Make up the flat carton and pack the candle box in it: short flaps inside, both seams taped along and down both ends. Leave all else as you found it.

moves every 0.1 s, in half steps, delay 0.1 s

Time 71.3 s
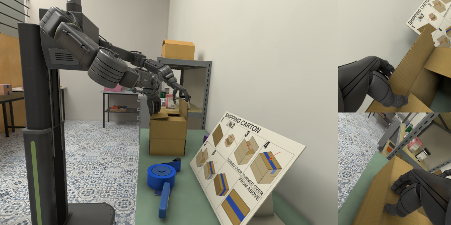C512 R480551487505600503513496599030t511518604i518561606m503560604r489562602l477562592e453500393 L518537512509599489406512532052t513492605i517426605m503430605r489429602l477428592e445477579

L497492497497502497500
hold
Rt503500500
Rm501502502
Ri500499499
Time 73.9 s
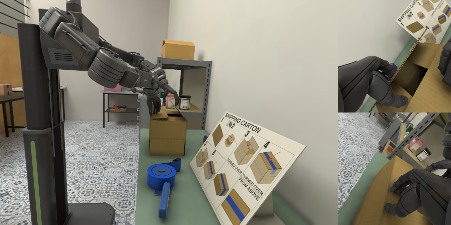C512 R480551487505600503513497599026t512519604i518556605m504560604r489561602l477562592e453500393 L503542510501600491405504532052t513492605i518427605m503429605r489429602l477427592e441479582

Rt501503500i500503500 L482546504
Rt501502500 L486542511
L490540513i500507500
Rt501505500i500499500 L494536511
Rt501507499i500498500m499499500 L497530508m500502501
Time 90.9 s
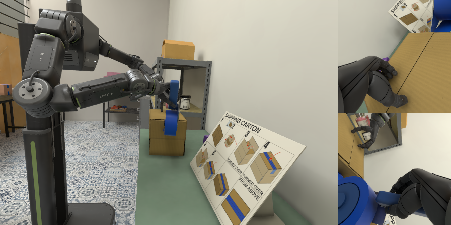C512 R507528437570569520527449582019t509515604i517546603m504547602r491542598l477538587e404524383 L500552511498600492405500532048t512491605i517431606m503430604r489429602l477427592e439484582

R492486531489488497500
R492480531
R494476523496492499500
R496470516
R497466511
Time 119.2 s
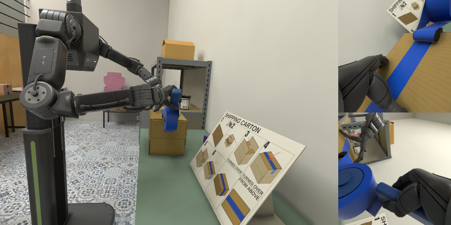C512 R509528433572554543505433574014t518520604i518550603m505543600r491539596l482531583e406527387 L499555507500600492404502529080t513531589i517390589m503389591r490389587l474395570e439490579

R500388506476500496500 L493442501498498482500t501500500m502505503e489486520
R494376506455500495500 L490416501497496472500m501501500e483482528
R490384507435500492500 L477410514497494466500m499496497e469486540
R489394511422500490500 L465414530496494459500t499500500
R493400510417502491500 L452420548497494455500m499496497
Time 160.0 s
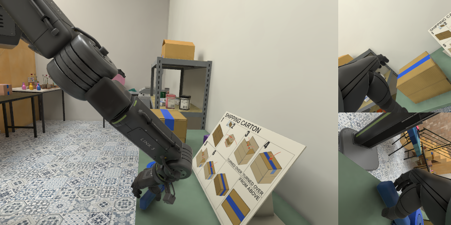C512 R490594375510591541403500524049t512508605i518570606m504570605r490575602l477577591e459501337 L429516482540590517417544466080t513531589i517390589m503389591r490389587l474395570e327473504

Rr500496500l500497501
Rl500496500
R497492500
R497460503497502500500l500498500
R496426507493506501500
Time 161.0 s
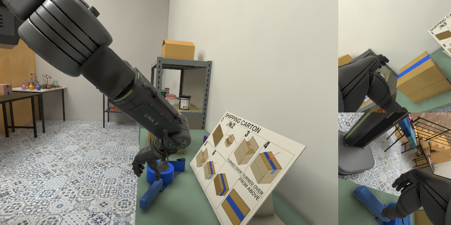C512 R488576378513594531409500540049t512509605i518570606m504570605r490570602l477572592e462489321 L429516481540590517417544466080t513531589i517390589m503389591r490389587l474395570e327473504

R473430552483578517500
R475432557486580517500
R473434561489580517500
R475438571496582516500
R475442579504582516500
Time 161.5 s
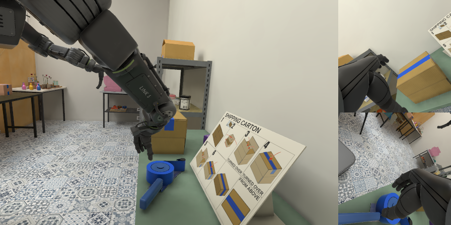C512 R484563389514598512442499582049t512509605i518570606m504570605r490570602l477572592e464478314 L429516482540590517417544466080t513531589i517390589m503389591r490389587l474395570e327473504

R475446588511580514500
R474450592517578514500
R471450598521578513500e480544506
R469448602524580510500
R472448602525582508500
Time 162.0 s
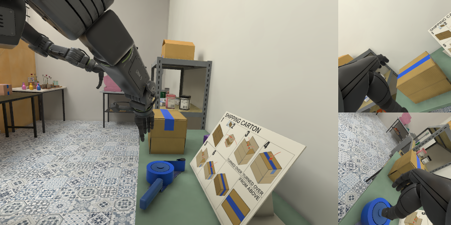C512 R479553406511599511493489599049t512509605i518570606m504570605r490570602l477572592e465477314 L429516482540590517417544466080t513531589i517390589m503389591r490389587l474395570e327473504

R479448598524586507500
R484448596523588508500
R485452589521586507500
R489464565516564507500
R493480535510540504500
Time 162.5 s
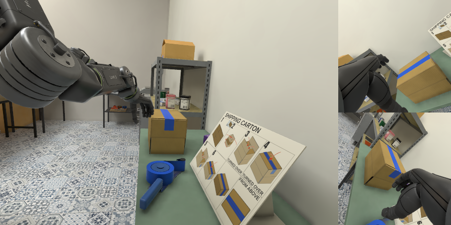C512 R474543427514597520546476585049t512509605i518570606m504570605r490570602l477572592e449502322 L429516482540590517417544466080t513531589i517390589m503389591r490389587l474395570e327472504

hold
R499498501
hold
hold
B501502498
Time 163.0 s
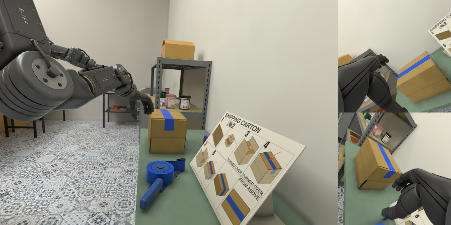C512 R474541430515597521557474578049t512509605i518570606m504570605r490570602l477572592e442510328 L429516482540590517417544466080t513531589i517390589m503389591r490389587l474395570e327472504

B505507492
B510515483
B516523473
B522531464
B528537456
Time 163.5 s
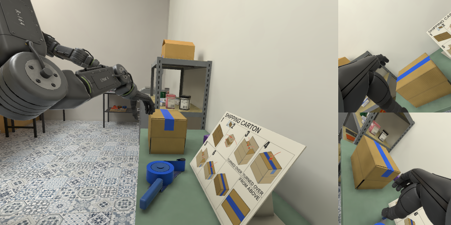C512 R475541431516597521561474575049t512509605i518570606m504570605r490570602l477572592e438510331 L433516485541590515415544471080t513531589i517390589m503389591r490389587l474395570e332472512

B532543449
B536548443
B539552438
B541555434
B542556433
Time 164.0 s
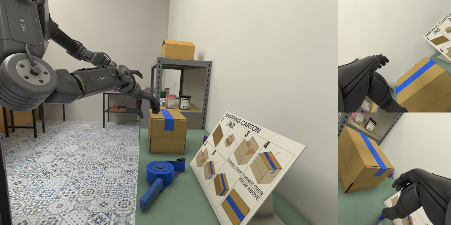C512 R481541437520597517575474561049t512509605i518570606m504570605r490570602l477572592e425510345 L451516499544590506411544489080t513531589i517390589m503389591r490389587l474395570e355472543

B543557432
B543556433
B541554436
B538550440
B534546445
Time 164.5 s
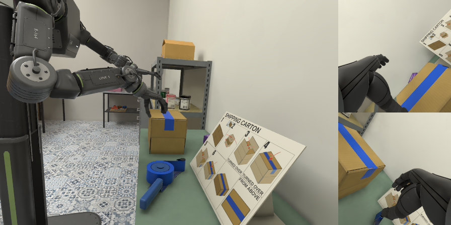C512 R489542443523597511587474541049t512509605i518570606m504570605r490570602l477572592e413510366 L475516510544590495411544510080t513531589i517390589m503389591r490389587l474395570e393472576

B530540451
B525534459
B520527468
B514520477
B508512487
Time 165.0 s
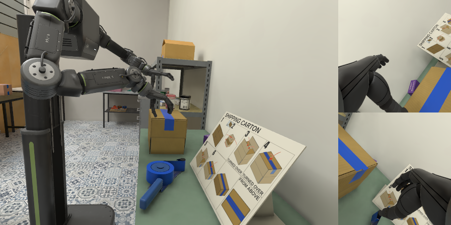C512 R495541445525597507593474527049t512509605i518570606m504570605r490570602l477572592e407510382 L491516513542590489413544524080t513531589i517390589m503389591r490389587l474395570e423472592

hold
hold
R496498496
hold
hold
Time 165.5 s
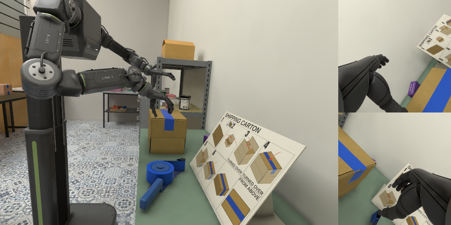C512 R495541444525597507593474526049t512509605i518570606m504570605r490570602l477572592e407510384 L492516513542590488414544525080t513531589i517390589m503389591r490389587l474395570e427472594

hold
hold
hold
hold
hold
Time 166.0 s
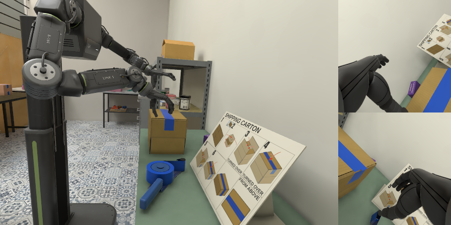C512 R496541445525597507593474526049t512509605i518570606m504570605r490570602l477572592e407510384 L493516513542590488414544525080t513531589i517390589m503389591r490389587l474395570e427472594

hold
hold
R499502501 L497502500
R497512500e501514501 L497512500e500514500
R497530500e501532501 L497530500e500532500
R497550500e500548500 L497550500e501550499
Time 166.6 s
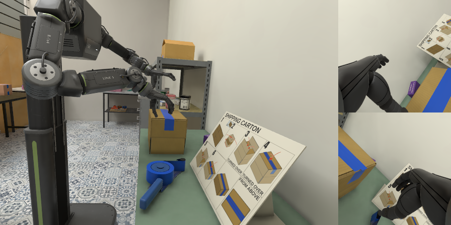C512 R496542445525597507593474526049t512509605i518570606m504570605r490570602l477572592e407510385 L493516513542590488414544525080t513531589i517390589m503389591r490389587l474395570e427473594

R499562499e500558503 L500562500e500560497
R499566499e500560503 L500566500e500562497
R497558500e501558501 L497558500e501558499
R497542500e504552499 L497542500e501548501
hold
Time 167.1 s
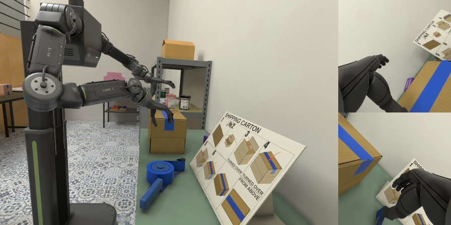C512 R496553444525597507593474526049t512509605i518570606m504570605r490570602l477572592e407521385 L493528513542590488414544525080t513531589i517390589m503389591r490389587l474395570e427484594

hold
hold
hold
R497502503t501499500i500499500m500498500r500498500l500499500 L482512538500490506500t500499502i500502502m500502502r500501502l501502502
R497506506t501505500i500496500m500495500r500495500l500496500 L468522578501480513500t500493506i500507506m500508506r500507506l502506507
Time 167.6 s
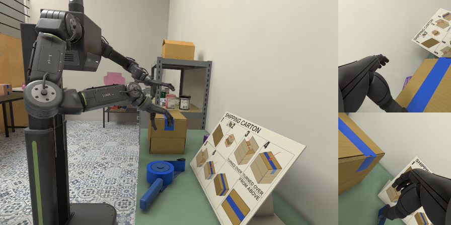C512 R496556444525597507593474526049t512509605i518570606m504570605r490570602l477572592e407525384 L493531513542590488414544525080t513531589i517390589m503389591r490389587l474395570e427487594

R497506508500498500500t500509500m500495500l500496500 L454530612502472518500t500489509i500512509m500512509r500512509l502509510
R496506510i500495500m500495500r500495500l500496500 L450534625503470520500t500489508i500512509m500512509r500512509l502508509
R497506508t500504500i500495500m500495500r500495500l500496500 L448536629503468520500i500512508m500512508r500512508l501510509e420462544
R499506507500498500500t500503500i500495500m500496500l500496500 L450540625503468520500t500496503i500512507m500512507r500511507l500511508
R497508506t500505499i500497500m500499500l500496500 L458556602503474517500t500496502i500513506m500512505r500512504l500510507
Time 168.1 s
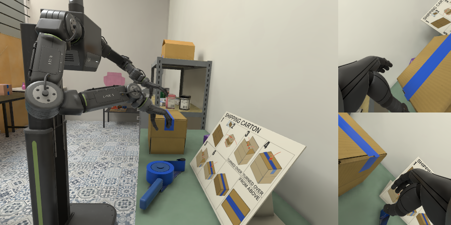C512 R495558446525597507593474527034t512516605i517564606m504563605r490563602l477566592e407526385 L484537535533594496406533509080t513519599i517405601m503404602r490404599l476407582e414483602

R497508506500498500500t501513497i500494499m500497499 L468578575503480514500t500495502i500513503m500512502r500513502l500510506
R496508507t500500499i500499500m500499500 L482604544t500494503i500511501m500512500r500511500l501508504
R499506507500498500500t500497500 L490618521t500493504i500510500m500511500r500512500l501508504
R497504506 L493592507t500490503i500511500m500512500r500513500l501509503
L494554500t500487502i500513500m500512500r500513500l500508502
